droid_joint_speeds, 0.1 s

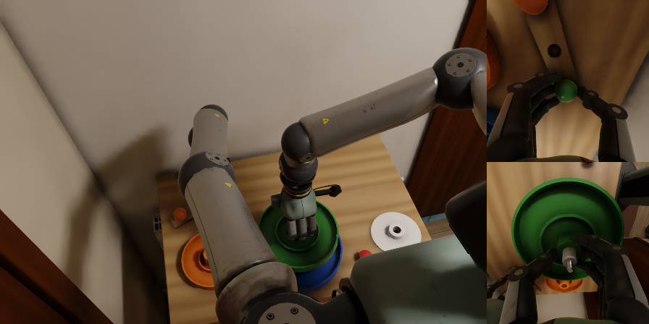R joints 96 -10 -115 82 -64 10 3, 453 116 145, -3 2 -100, -100 0 3, 34, tips 0 -24 144, 23 19 145, 0 28 147, -23 17 145. L joints 78 13 -125 31 -58 24 -62, 674 286 32, 0 0 -100, 100 -1 0, 31, tips 0 23 144, 23 -20 145, 0 -26 147, -23 -20 145. Torso joints 916. Base. Camera -56 273 1101, 60 -6 -80, -21 -97 -8

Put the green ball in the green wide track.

[-0.21, -0.09, -0.23, -0.19, 0.20, -0.09, -0.07, 0.85, 0.000, 0.000, 0.000, 0.000, 0.000, 0.000, 0.000, 0.000, 0.000, 0.000, 0.000, 0.000, 0.14, 0.16, 0.12, 0.31, -0.09, -0.16, 0.03, 0.87, 0.000, 0.000, 0.000, 0.000, 0.000, 0.000, 0.000, 0.000, 0.000, 0.000, 0.000, 0.000, 0.007, 0.000, 0.000, 0.00]
